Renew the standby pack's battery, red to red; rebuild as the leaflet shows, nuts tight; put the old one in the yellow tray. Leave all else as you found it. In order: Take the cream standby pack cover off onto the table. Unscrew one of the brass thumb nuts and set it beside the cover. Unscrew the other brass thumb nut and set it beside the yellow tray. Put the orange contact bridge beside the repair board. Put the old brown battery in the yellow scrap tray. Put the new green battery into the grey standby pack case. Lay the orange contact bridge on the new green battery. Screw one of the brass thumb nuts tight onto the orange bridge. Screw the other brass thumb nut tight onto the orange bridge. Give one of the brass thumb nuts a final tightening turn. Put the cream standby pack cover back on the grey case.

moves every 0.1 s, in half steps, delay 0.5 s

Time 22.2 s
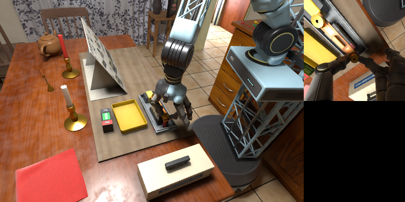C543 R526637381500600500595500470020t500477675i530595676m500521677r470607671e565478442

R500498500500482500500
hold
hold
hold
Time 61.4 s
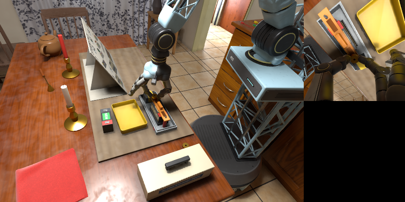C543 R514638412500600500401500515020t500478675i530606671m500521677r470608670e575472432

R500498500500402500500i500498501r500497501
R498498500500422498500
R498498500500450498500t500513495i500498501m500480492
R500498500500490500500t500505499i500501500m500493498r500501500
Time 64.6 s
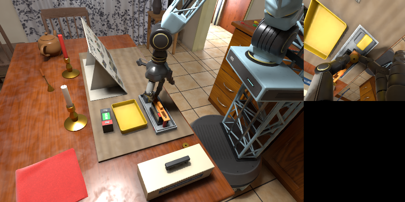C543 R514637412500600500550500587021t500477675i530618663m500521677r470619662e581474410

R500498500500388500500i500493504
R500498500500386500500i500495503r500498501
R498498500500384498500
R498498500500384498500i500497501
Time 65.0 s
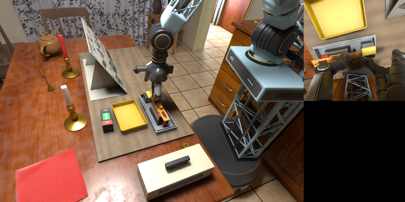C543 R514637412500600500479500598020t500478675i530610668m500521677r470611668e579473418

R500498500500386500500i500498501r500497502e484502556
R500498498500388500500
R500498500500390500500i500497501
R500498498500390498500
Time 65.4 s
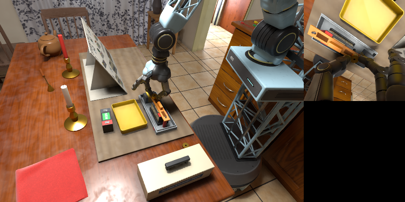C543 R514637412499600501415499553020t500478675i530603673m500521677r470607671e577472427

R500498500500390498500r500501499
R500498500500390500500i500497501
R500498500500408500500
R500498500502436500500r500498501
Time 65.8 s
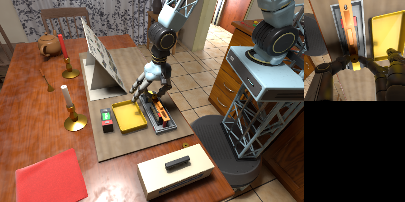C543 R514637412499600500403499475020t500477675i530601674m500521677r470604673e573472438

R500498498502464500500
R500498500500486500500r500496502
hold
hold
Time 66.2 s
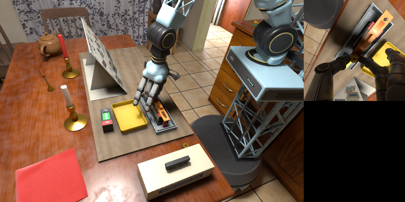C543 R514637412499600500450500414020t500477675i530597675m500521677r470604673e571473448

R500498500500516500500t500513496m500481493
R502498500500536500500t500504499m500494498
R502498500500568500500t500499500m500501500r500501500
R502496500500594500500
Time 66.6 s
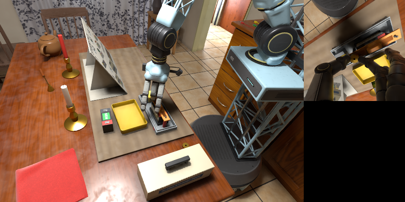C543 R514637412499600500480500402020t500477675i530595676m500521677r470602674e569474452

R500496500500608500500t500499500
R500498500498610500500m500500499
R500500500498610500500t500498499m500501499
R502500500500610500500m500502500
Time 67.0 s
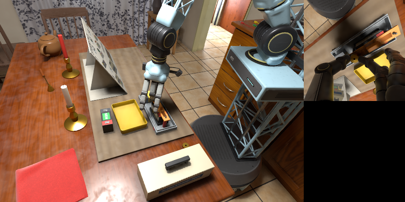C543 R514637412499600500468500405021t500477675i530595676m500521678r470600674e570474450

R502498498500610500500t500498499
R500500500500610500500t500499500i500507497r500505496
R500500502500610500500t500499501i500515492m500501501r500510493
R500500500500610500500i500517490r500515490
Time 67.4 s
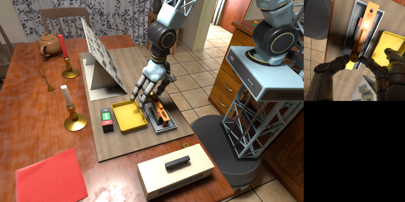C543 R514637412499600500414500449024t500475676i530595676m500523678r470601674e573472441

R500498498500610500500t500499501i500516490m500501500r500516489e514500460
R500500500500610502500i500514490m500501500r500513491
R500502502500610502500i500511492r500508493
R502502500500610500500i500507494r500505496
